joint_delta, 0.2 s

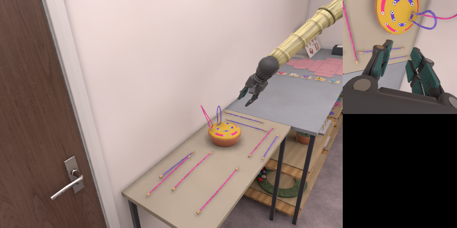R joints 125 47 37 118 65 57 -2, 751 -302 251, 47 -18 -86, 86 -14 49, 39. Torso joints 744. Base. Camera 282 865 847, 56 -68 -48, -79 -61 -8

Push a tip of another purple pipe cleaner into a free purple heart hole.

R494539522480581513569500 B500500500
